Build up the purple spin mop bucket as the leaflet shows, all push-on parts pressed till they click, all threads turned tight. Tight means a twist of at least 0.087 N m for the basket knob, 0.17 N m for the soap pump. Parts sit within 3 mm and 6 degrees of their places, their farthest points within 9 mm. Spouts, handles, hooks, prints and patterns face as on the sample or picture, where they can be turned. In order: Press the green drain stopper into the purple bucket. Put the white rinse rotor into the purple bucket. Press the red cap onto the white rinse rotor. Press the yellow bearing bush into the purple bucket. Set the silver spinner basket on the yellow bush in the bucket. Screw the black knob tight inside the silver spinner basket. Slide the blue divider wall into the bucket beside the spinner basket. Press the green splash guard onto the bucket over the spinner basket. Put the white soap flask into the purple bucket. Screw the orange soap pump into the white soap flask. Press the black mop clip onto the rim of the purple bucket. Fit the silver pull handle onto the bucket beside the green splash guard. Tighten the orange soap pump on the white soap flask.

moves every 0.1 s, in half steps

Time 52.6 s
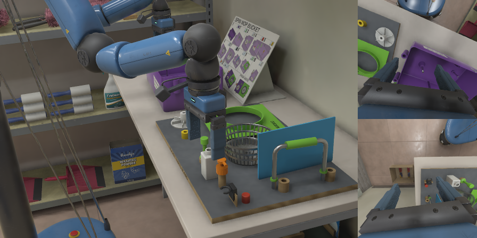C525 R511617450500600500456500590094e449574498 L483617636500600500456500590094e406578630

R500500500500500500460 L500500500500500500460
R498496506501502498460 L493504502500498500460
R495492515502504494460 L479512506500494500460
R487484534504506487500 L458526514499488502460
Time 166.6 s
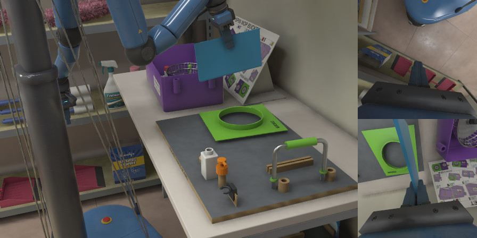C525 R541606612528595511472498596008e468593567 L362711690500600500418500443000e395595644

R460486603506502501500
R459488600
R458490602504500502500
R454492600505500502500
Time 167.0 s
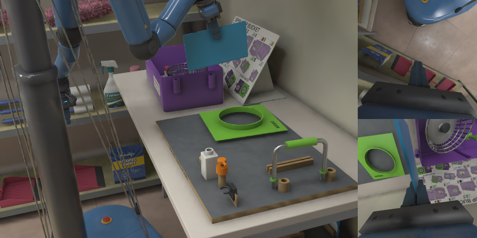C525 R532604634528595513473495596008e470591576 L362711690500600500418500443000e395595644

R451492598
R450494596501500503500
R448496595500502504500
R444498593500502504500
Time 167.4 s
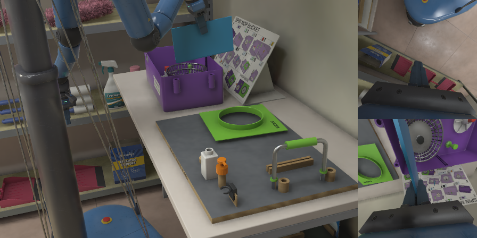C525 R520604656526596514474493596008e471587588 L362711690500600500418500443000e395595644

R443500591498500505500
R440502589496502505500
R439504586496502505500
R439512580493502506500
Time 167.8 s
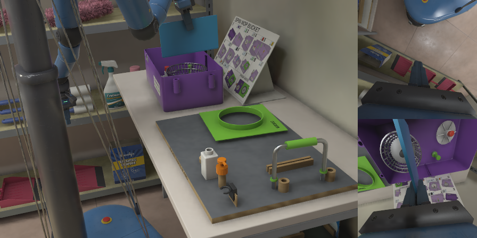C525 R507605676522597510476495597008e469581602 L362711690500600500418500443000e395595644

R443518571493502506500
R460520550494500504500
R477518527495500502500
R491510511
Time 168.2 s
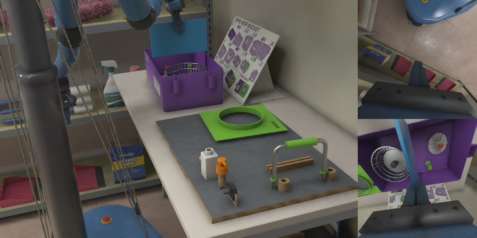C525 R498609688520598504477500597008e466575611 L362711690500600500418500443000e395595644

hold
hold
hold
hold
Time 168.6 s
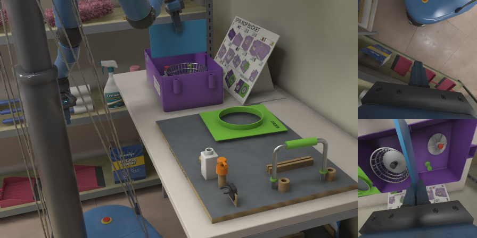C525 R498610688520598505477500597008e466575611 L362711690500600500418500443000e395595644

hold
R498508499
R498518499
R499522497501500498500
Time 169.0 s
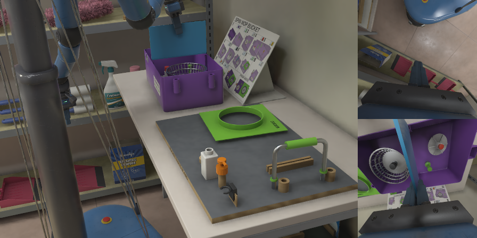C525 R497612688520598504477500597008e466576611 L362711690500600500418500443000e395595644

R501520498
R498520499
R500524500
R501526498
